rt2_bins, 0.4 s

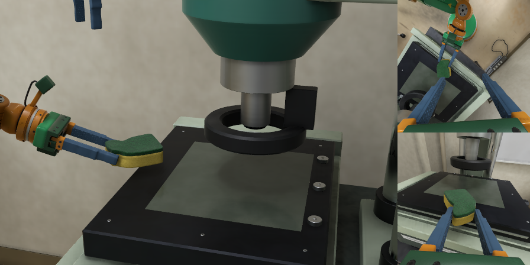R 331 -106 42, 80 -50 -33, -54 -84 -3, 45. L 329 -11 270, 0 0 -100, 0 100 0, 80. Camera 24 -950 425, 46 81 -36, 87 -50 1

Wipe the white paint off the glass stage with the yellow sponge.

0 128 128 128 128 128 128 120 128 128 128 128 128 128 0
